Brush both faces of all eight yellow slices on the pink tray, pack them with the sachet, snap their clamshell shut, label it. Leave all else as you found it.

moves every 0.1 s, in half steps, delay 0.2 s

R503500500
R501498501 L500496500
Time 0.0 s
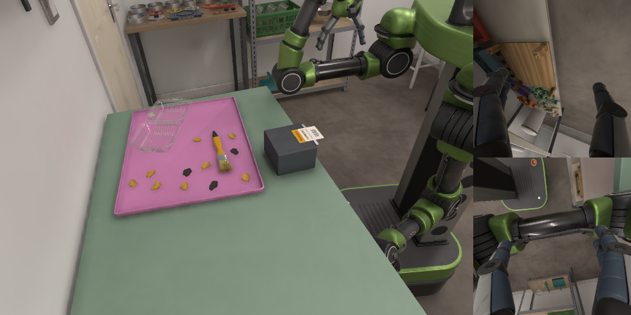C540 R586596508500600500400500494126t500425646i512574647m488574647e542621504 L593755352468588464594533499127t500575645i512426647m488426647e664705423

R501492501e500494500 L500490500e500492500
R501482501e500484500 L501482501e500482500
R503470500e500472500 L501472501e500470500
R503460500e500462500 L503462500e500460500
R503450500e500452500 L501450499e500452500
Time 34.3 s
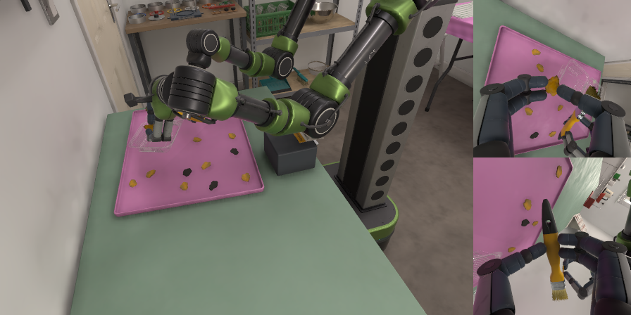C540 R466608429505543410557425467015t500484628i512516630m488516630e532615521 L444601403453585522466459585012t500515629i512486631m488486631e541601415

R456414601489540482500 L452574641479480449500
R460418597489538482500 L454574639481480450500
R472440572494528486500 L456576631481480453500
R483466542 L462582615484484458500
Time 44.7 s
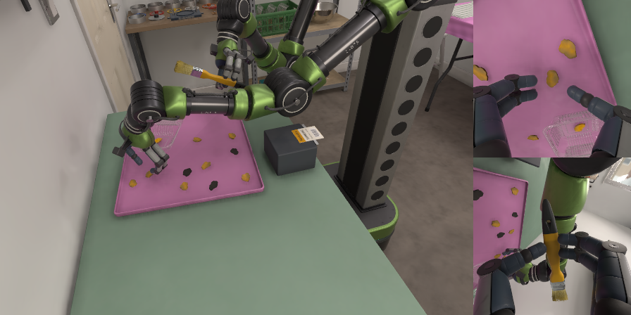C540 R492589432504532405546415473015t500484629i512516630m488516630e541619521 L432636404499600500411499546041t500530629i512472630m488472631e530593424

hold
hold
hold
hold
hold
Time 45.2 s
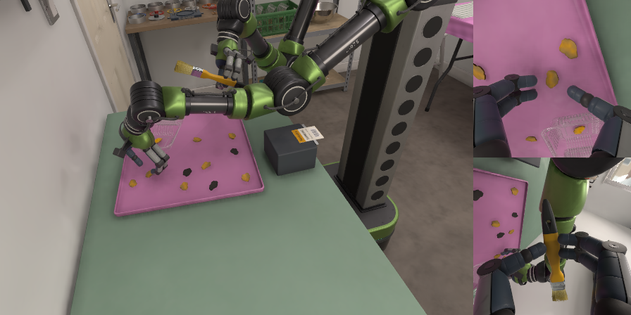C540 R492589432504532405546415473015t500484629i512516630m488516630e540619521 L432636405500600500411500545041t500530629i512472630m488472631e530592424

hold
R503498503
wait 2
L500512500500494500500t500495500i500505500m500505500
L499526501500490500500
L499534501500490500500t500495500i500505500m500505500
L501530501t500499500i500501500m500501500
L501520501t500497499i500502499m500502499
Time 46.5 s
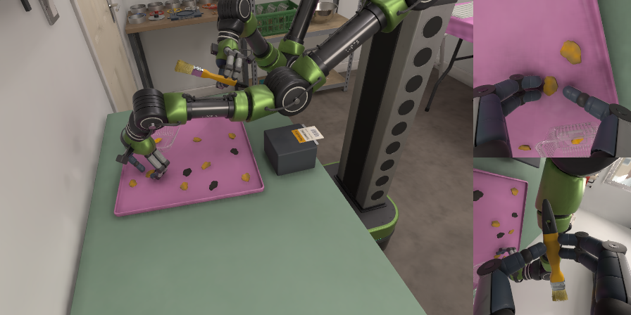C540 R492589433504532405546415473015t500484629i512516630m488516630e541619521 L432641405499600500409499541028t500523628i512478630m488478630e530593424

hold
hold
Lt500497500i500503500m500503500
hold
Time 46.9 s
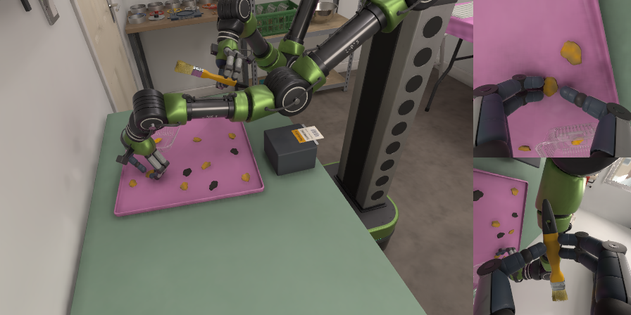C540 R492589432504532405546415473015t500484629i512516630m488516630e541619521 L432641404499600500409499541020t500519627i512481629m488482629e530593424

Lt500498500i500503500m500503500
Lt500498500
Li500502500m500502500
hold
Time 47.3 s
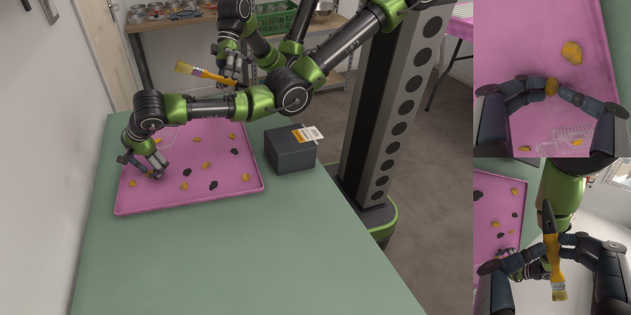C540 R492589432504532405546415473015t500484629i512516630m488516630e541619521 L432641404500600500409500541015t500516626i512484629m488485629e530593424

Lt500500502i500500501m500500501
Li500500501m500500501
hold
L503502503t500500501i500501500m500501500
L504494501i500502500m500502500
L504478501
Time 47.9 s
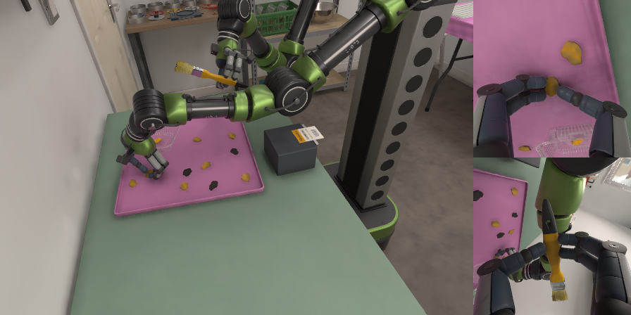C540 R492589432504532405546415473015t500484629i512516630m488516630e541619521 L432641404500600500409500541013t500515627i512484629m488485629e530593424

L511446497500508508500
L518414489501518520500t500498500m500501500
L533394479503534535500i500502500m500502500
R503500497 L543386468503546547500t500497499
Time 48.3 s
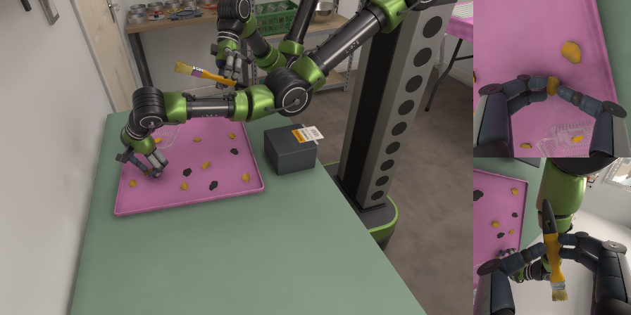C540 R492589432504532405545415473015t500484629i512516630m488516630e541619521 L432637404498600500410498543012t500515628i512486629m488487629e532595424

R500514465507496495500 L549386461505554554500t500496498i500503499m500503499
R496530428515490489500 L551386460505558556500i500504499m500503499
R494540400522486485500 L551386460507560558500
R494546386526486483500 L549388458505560559500
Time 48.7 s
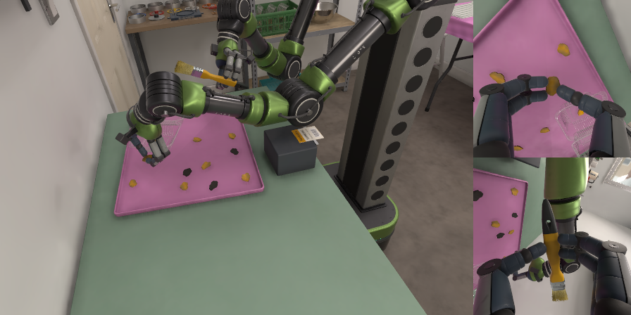C540 R492590430505533406545415472015t500484629i512516630m488516630e539618518 L438619399474596505425476562012t500515628i512486630m488487630e540602418

R494548383528486482500 L551386457507560561500
R495544387526486483500 L548392460507556558500t500495498
R498532419519490488500 L537418472505542542500
hold
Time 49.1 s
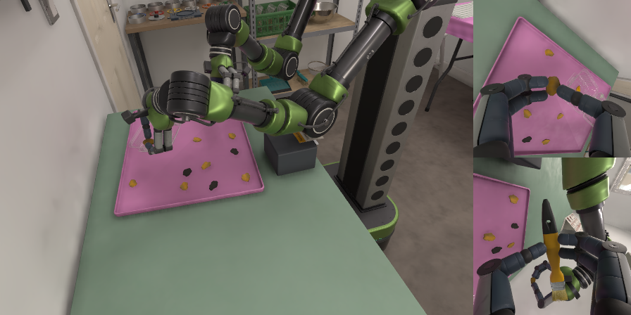C540 R491598412516545412539415464015t500484629i512516630m488516630e534607506 L445602393449584520460456580011t500515628i512486630m488487630e546602409

R502506486 L508478497
L503490503
hold
hold
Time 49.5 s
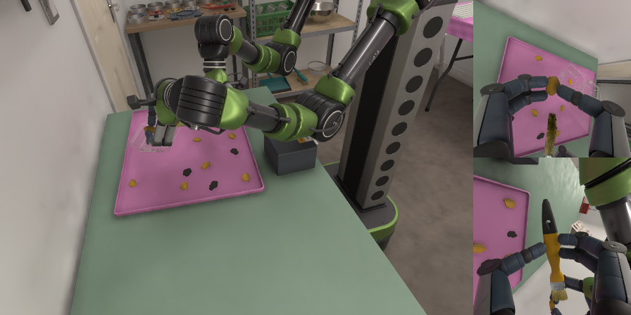C540 R491601404521550416537416460015t500484629i512516630m488516630e532603502 L448594390441575529478450584011t500515629i512486630m488487630e546600406

R477494492
R457490485499500499500
R448490485
R460496490
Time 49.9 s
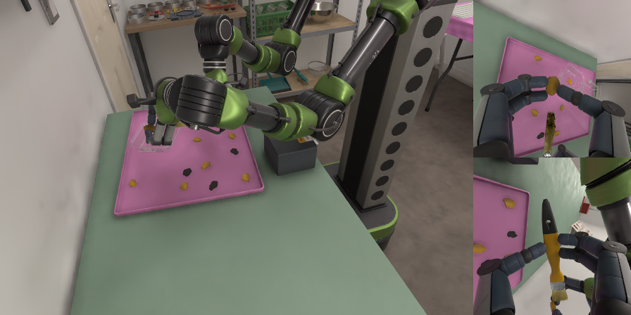C540 R489601403521550416537416460015t500484629i512516630m488516630e531601501 L448594390441575529478450584011t500515629i512486630m488487630e546600405

R471494493500500500500
R479492494
R480488492
R478486491
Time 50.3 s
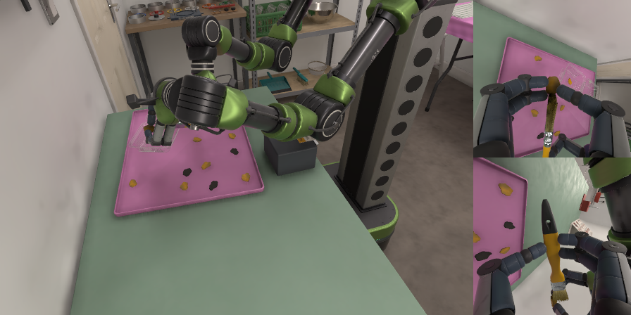C540 R483600401522549416537416460015t500484628i512516630m488516630e527597499 L448594390441575529478450584011t500515629i512486630m488487630e546600405

R478486491
R480486492
R494494500
R507502507
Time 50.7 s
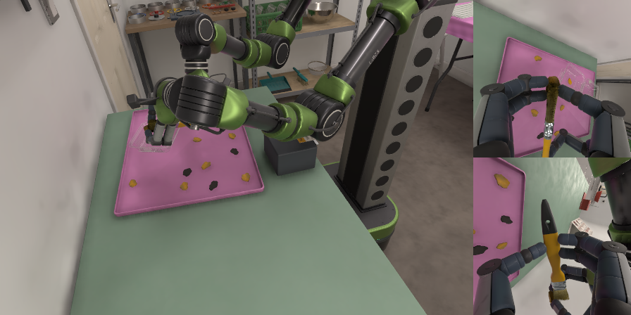C540 R479598399522550416537416460015t500484628i512516630m488516630e525593497 L448594390441575529478450584011t500515629i512486631m488487630e546600405

R519508512
R525510515
R526512516
R522510515
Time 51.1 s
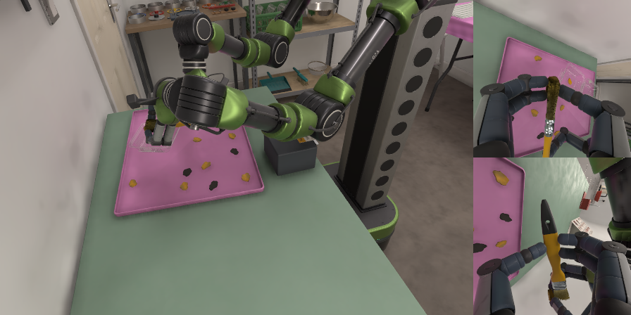C540 R480599399522550416537416460015t500484628i512516630m488516630e526595498 L448594390441575529478450584011t500515629i512486631m488487630e546600405

R509502508
R497496500
R487488493
R480486490
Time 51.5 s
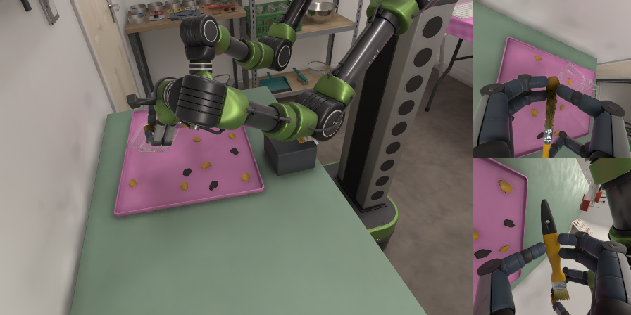C540 R483600401522550416537416460015t500484628i512516630m488516630e527597499 L448594390441575529478450584011t500515629i512486631m488487630e546600405

R477486490
R478486491
R491492498
R506500505
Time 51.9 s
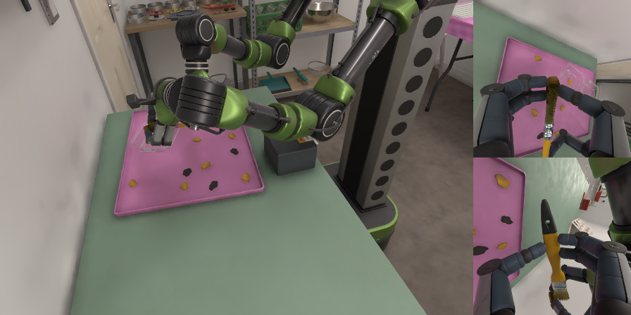C540 R479599399522550416537416460015t500484628i512516630m488516630e525593497 L448594390441575529478450584011t500515629i512486631m488487630e546600405

R516506512
R522508515
R522510515
R522510515
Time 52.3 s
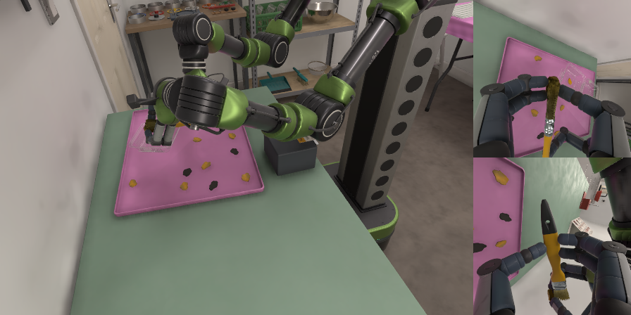C540 R480599399522550416537416460015t500484629i512516630m488516630e526594498 L448594390441575529478450584011t500515629i512486631m488487630e546600405

R522510515
R525510515
R538510518
R543514524499498501500
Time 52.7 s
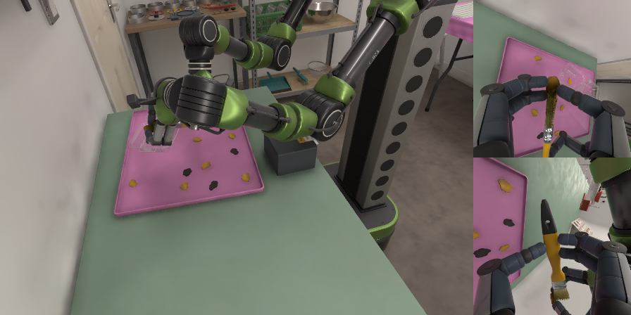C540 R483601401522550416537416460015t500484628i512516630m488516630e528598500 L448594390441575529478450584011t500515629i512486631m488487630e546600405

R522534529496492513500
R489556533493484526500
R459574536490478537500
R445584539489476542500
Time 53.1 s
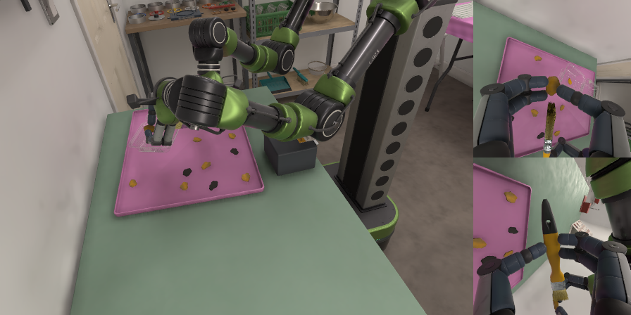C540 R487604404522550416540417462015t500484628i512516630m488516630e532604504 L448594390441575529478450584011t500515629i512486631m488487630e546600405

R438588541489474544500
R439580537491476543500
R441544517493482531500
R446506494
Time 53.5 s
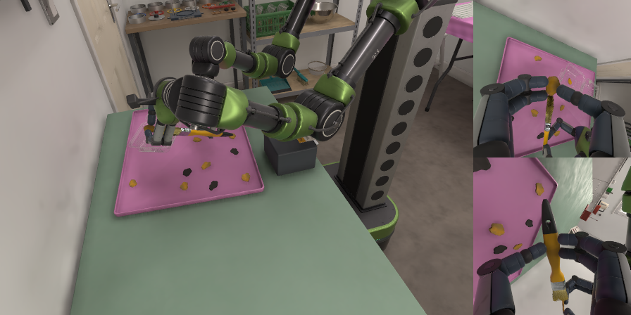C540 R479617410522549416562426473015t500484628i512516630m488516630e533610511 L448594390441575529478450584011t500515629i512486631m488487630e546600405

R460480482
R477474481499500504500
R485478486 Lt500496498i500504497
R485482489
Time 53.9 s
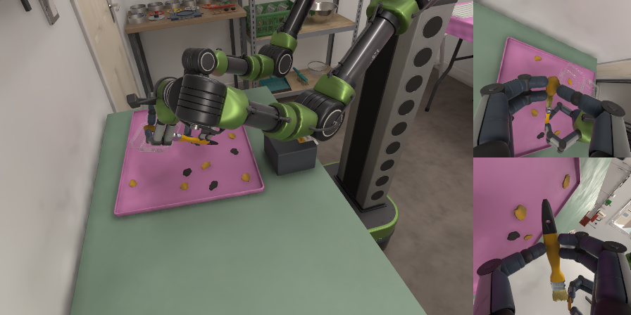C540 R471620409523550416571433479015t500484628i512516630m488516630e529607510 L448594390441575529478450584011t500515629i512486631m488487630e546600405

R483482489
R480484490
R480486490
R483486492
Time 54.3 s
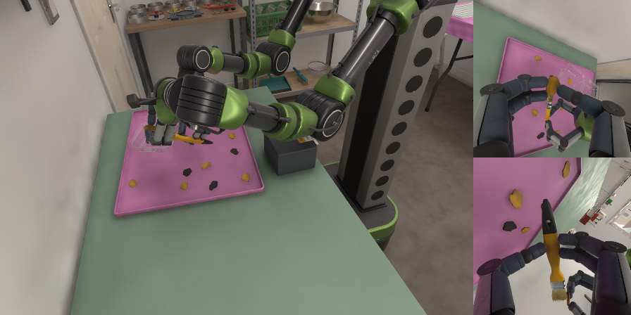C540 R468617407522550416571433479015t500484628i512516630m488516630e527604508 L448594390441575529478450584011t500515629i512486630m488487630e546600405

R496492499
R507498507
R519506512t500511495m500491496
R523510513
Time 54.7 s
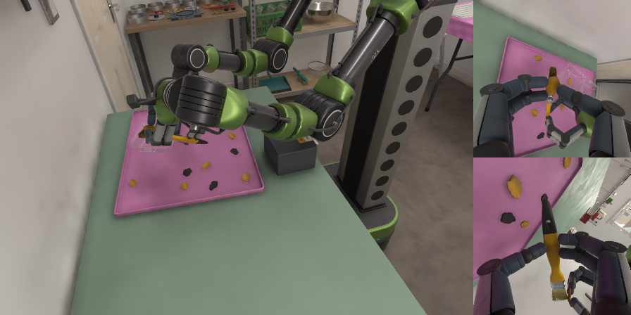C540 R465616406522550416571433479015t500484628i512516630m488516630e526602507 L448594390441575529478450584011t500515629i512487630m488487630e546600405

R525510515
R522510515
R512502508
R497496500
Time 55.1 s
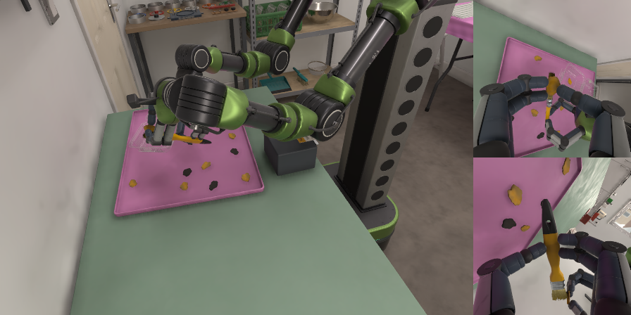C540 R469617407522550416571433479015t500483629i512516630m488516630e528605509 L448594390441575529478450584011t500515629i512487630m488487630e546600405

R487490493
R480486490
R477486490
R478486491
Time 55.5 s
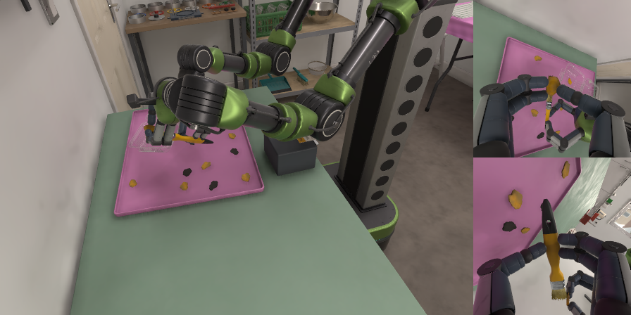C540 R468617407522550416571433479015t500483629i512516630m488516630e527604508 L448594390441575529478450584011t500515629i512487630m488487630e546600405

R491492498
R506498505
R517504511
R520508513
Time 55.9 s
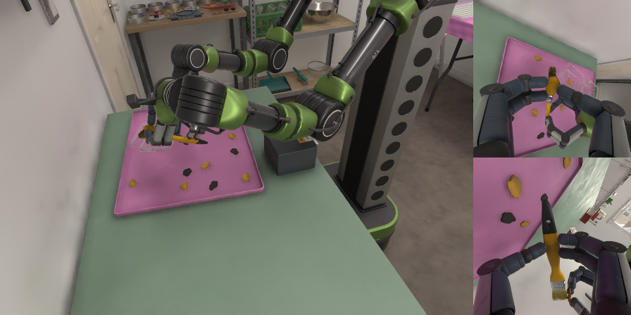C540 R465616405522550416571433479015t500483629i512516630m488516630e526602507 L448594390441575529478450584011t500515629i512487630m488487630e546600405

R523508513
R522510515
R523510513
R523512516
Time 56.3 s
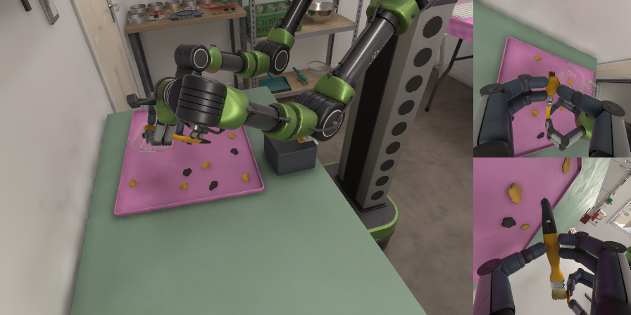C540 R468617407522550416571433479015t500483629i512516630m488516630e528605508 L448594390441575529478450584011t500515629i512487630m488487630e546600405

R529520521 Lt500495497i500503499
R534528528
R528526526
hold
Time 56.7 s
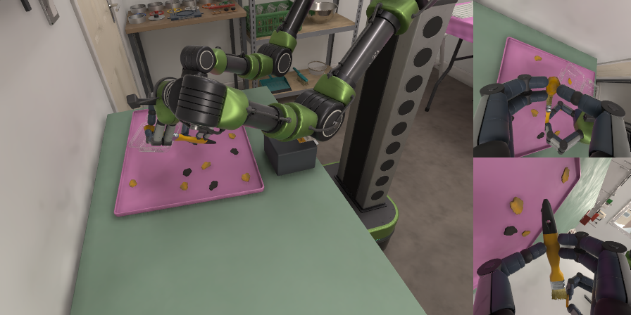C540 R472620410522550416571433479015t500483629i512516630m488516630e531609511 L448594390441575529478450584011t500515629i512486630m488487630e546600405

hold
hold
hold
hold
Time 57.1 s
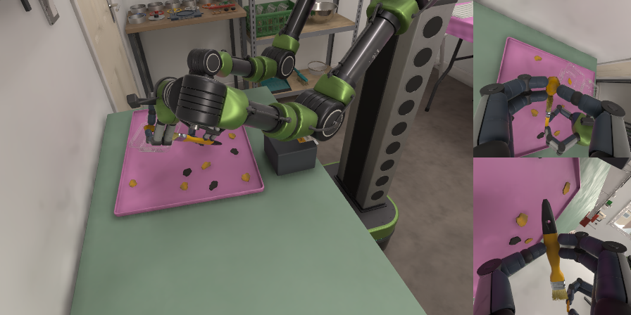C540 R474622412522550416572433479015t500483629i512516630m488516630e533611513 L448594390441575529478450584011t500515629i512486630m488487630e546600405

R489472533497512494500
R474446563494524489500 L499502510499498499500
R461426589491536483500 L485522546495494485500
R456418601489540482500 L471544588490488469500
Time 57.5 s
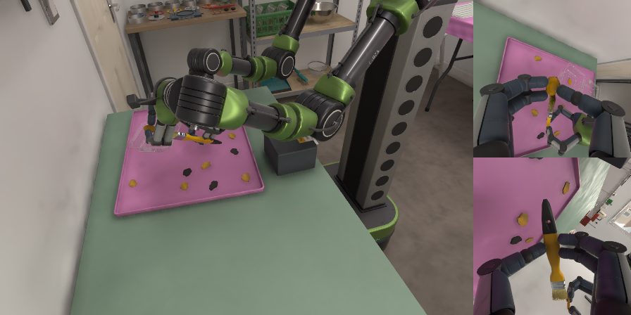C540 R473620415519548414569431476015t500483629i512516630m488516630e533612515 L448594390441575529478450584011t500515629i512486630m488487630e546600406

R456416604491540481500 L458560622485484457500
R456416604491540481500 L453570636482482451500
R456414604491540481500 L452572641481480450500
R456416601491540481500 L452574641481480450500
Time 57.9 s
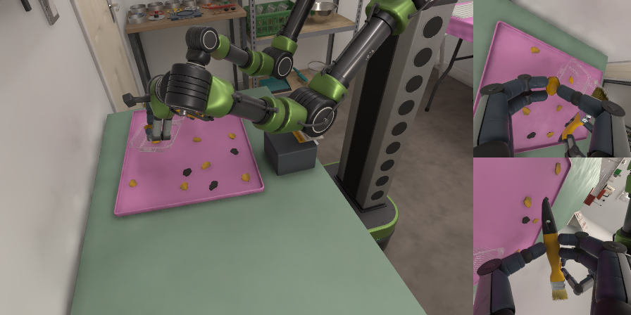C540 R465607431504543410555424466015t500483629i512516630m488516630e531614521 L442603405456587521463461585011t500515629i512486630m488487630e541601415

R456414601489540482500 L454574642481480450500
R459418595489538482500 L455576641481482450500
R472440572492528488500 L458578632481482453500
L462582615484484458500
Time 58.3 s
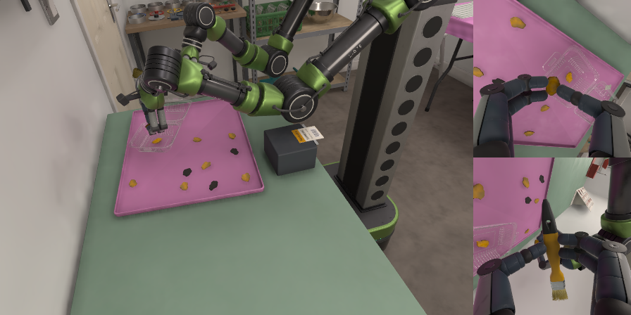C540 R458593446488538408538417460015t500483629i512516630m488516630e527614525 L435615427481598508446482582011t500515629i512486630m488487630e532598429

R495486517 L475586580487490472500
L488586543494494486500
L498578517
R503498500500500500500 L503566506
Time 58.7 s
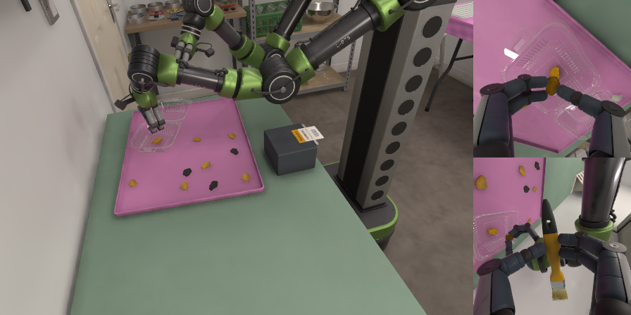C540 R455589452482537409533415459015t500483629i512516630m488516630e525613526 L430629441500600500439499579011t500515629i512486630m488487630e525591438

R503498500 L503548503
L503534500
L501518501
hold
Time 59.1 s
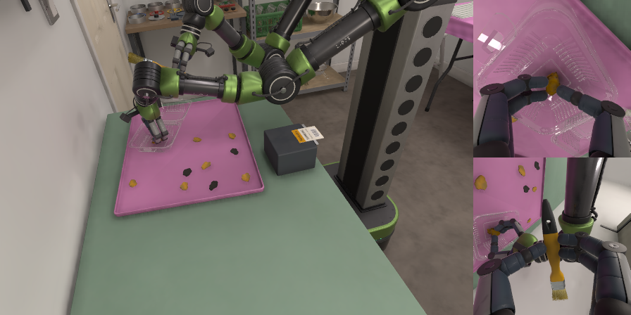C540 R455589452482537409533415459015t500483629i512516630m488516630e525613526 L430638442500600500439500579011t500515629i512486630m488487630e527593439

L503502500
hold
hold
hold
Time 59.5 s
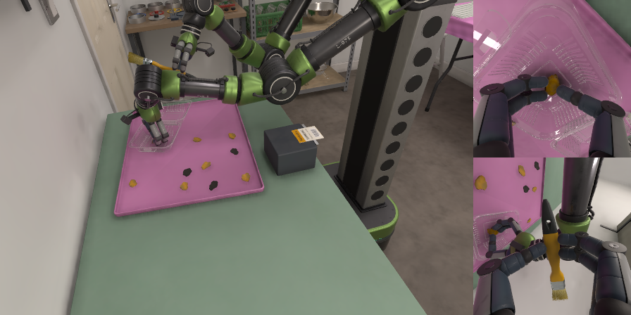C540 R455589452482537409533415459015t500483629i512516630m488516630e525613526 L430639442499600500439499579011t500515629i512486630m488487630e527593439

Lt500496498i500502499
Lt500499499i500501500m500501500
Lt500501500i500499500m500499500
Lt500502500i500498500m500498500
Lt500504500i500496500m500496500
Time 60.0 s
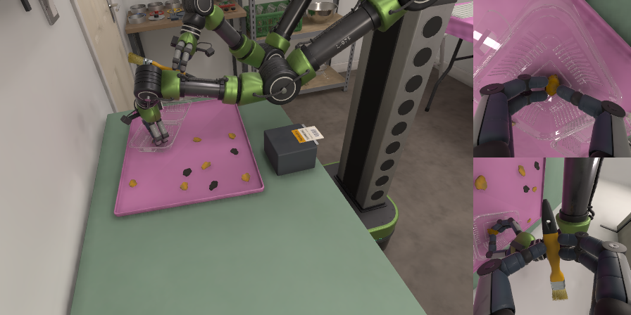C540 R455589452482537409533415459015t500483629i512516630m488516630e525613526 L430639442499600500439499579012t500515628i512486630m488487630e527593439

Lt500505500i500495500m500495500
Lt500509501i500492500m500491501
hold
Lt500504501
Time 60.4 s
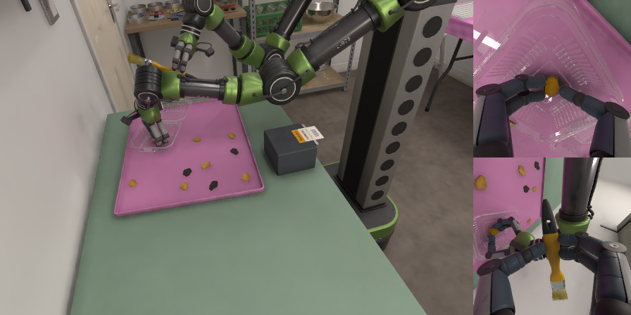C540 R455589452482537409533415459015t500483629i512516630m488516630e525613526 L430640442500600500439500579022t500520628i512481630m488482630e527593439

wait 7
L501496501
L501488501
L503474500
L501444496500498500500
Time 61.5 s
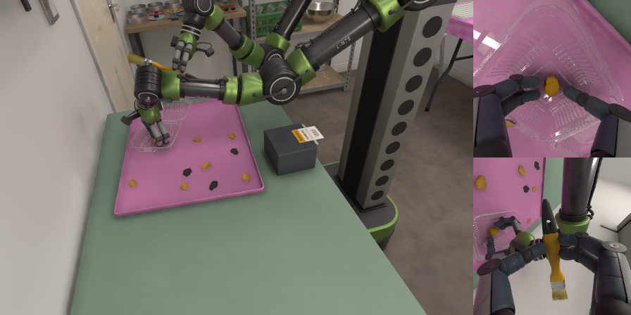C540 R455589452482537409533415459015t500483629i512516630m488516630e525613526 L430640442499600500439499579031t500524629i512477630m488477630e527593439

L501422484500492500500
L495424449500476500500
L489446411500456500500
L483472376500440500500
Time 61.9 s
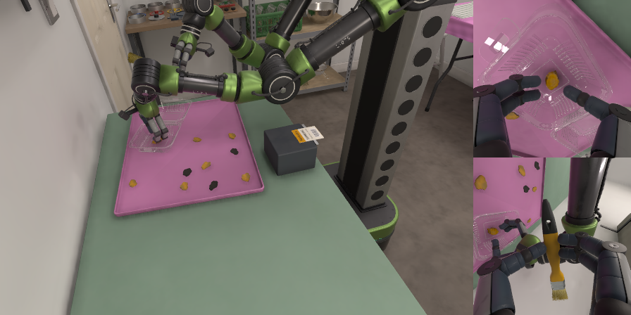C540 R455589452482537409533415459015t500483629i512516630m488516630e525613526 L430631441499600500437499577031t500524629i512477630m488477630e526591438

L480486359500432500500
L478494352500428500500
Rt500512494 L480498354500428500500
L480506362500430500500
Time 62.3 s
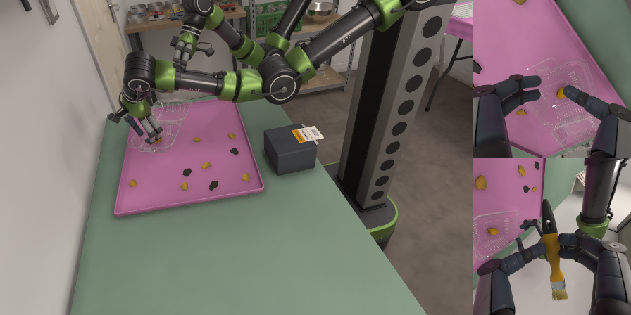C540 R455589452482537409533415459015t500483629i512516630m488516630e525613526 L427627422500600501416500554031t500524629i512477630m488477630e525587430

L482518375499438501500
L488540410499456501500
L494556448499474501500
L501550479
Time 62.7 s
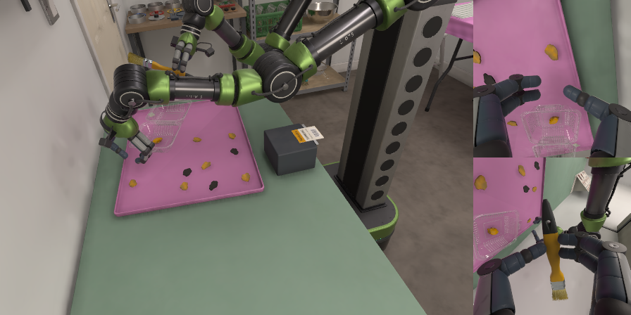C540 R455589451482537409533415459015t500484629i512516630m488516630e525613526 L423628400500600501402500520031t500524629i512477630m488477630e523580422

L503530494
hold
hold
hold
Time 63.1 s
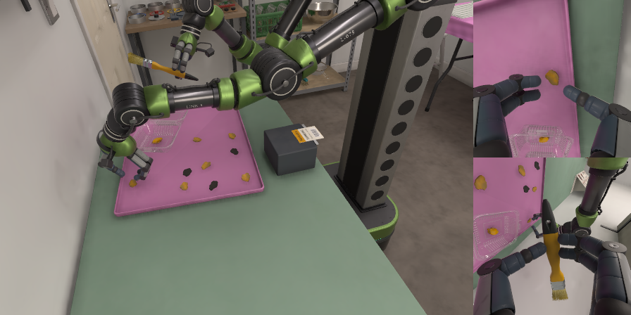C540 R455589451482537409533415459015t500484629i512516630m488516630e525613526 L423635396500600501401500512031t500524629i512477630m488477630e523579421

L503498503
L503500503t500497500i500503500m500504500
L504512501499494499500t500498499i500501500m500501500
L504526498497488500500t500497500i500503500m500503500
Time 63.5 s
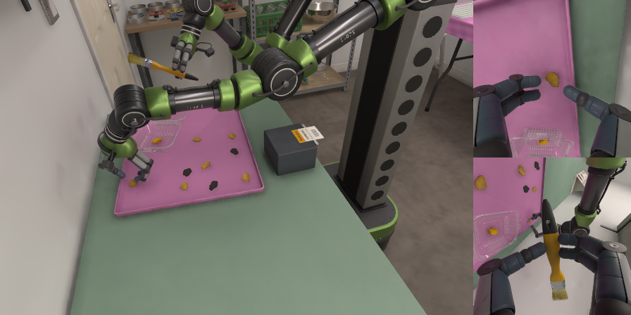C540 R455589451482537409533415459015t500484629i512516630m488516630e525613526 L423636395500600501401500512030t500524629i512477630m488477630e523579421

L504532498t500498500i500501500m500501500
L506530500t500497499i500502500m500503499
L504520501t500499500i500501500m500501500
hold
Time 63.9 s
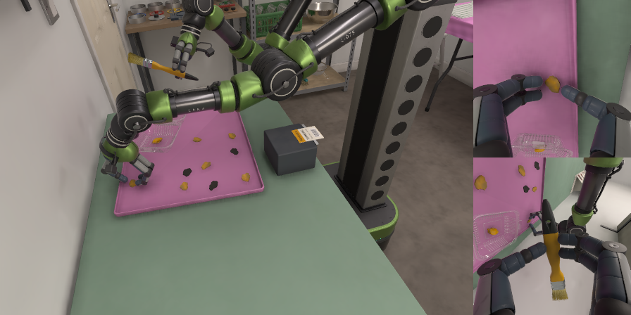C540 R455589451482537409533415459015t500484629i512516630m488516630e525613526 L423640395500600500400500507025t500521629i512479630m488480630e523580422

Lt500501502
Lt500502502
hold
L506506503500500497500
Lt500503503
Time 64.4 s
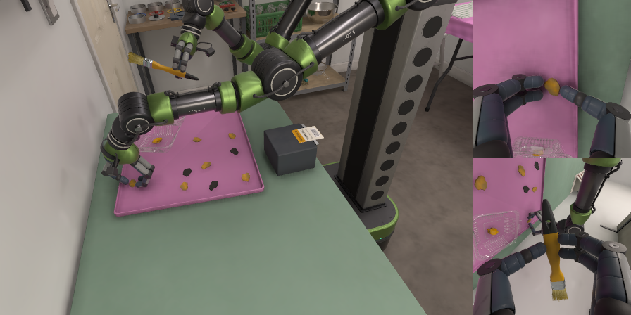C540 R455589452482537409533415459015t500484629i512516630m488516630e525613526 L423641395499600499400499507023t500520628i512480630m488480630e523580422

hold
hold
Lt500498502i500503500m500504500
Lt500496501i500504500m500505500
Li500504501
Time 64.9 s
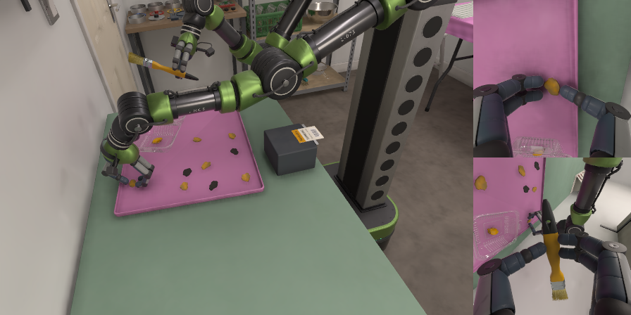C540 R455589452482537409533415459015t500484629i512516630m488516630e525613526 L423641395499600499400499507023t500519629i512480630m488480630e523579422

Lt500496500i500504500m500505500
Lt500496500i500505500m500505500
Lt500496501i500505500m500505500
Lt500501501i500501500m500500499
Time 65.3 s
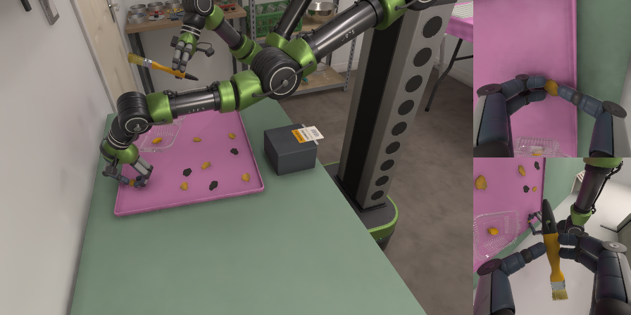C540 R455589452482537409533415459015t500484629i512516630m488516630e525613526 L422641395499600499400499507013t500515628i512485630m488486630e522579422

Lt500499500i500501499m500501499
Lt500499499i500501498
Lt500497499i500502498m500503499
Li500502499
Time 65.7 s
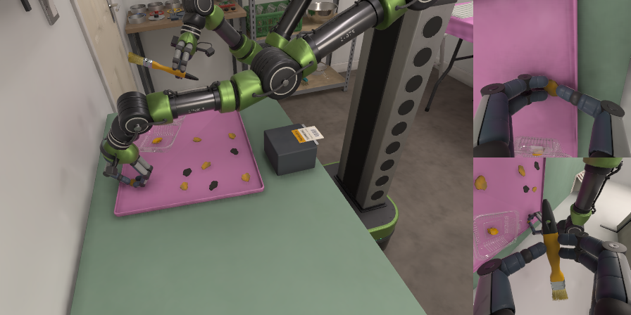C540 R455589452482537409533415459015t500484629i512516630m488516630e525613526 L422641395500600499400500507011t500514628i512486631m488487630e522579422

Lt500498500
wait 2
L507504501
L507496501
L510482501500502500500
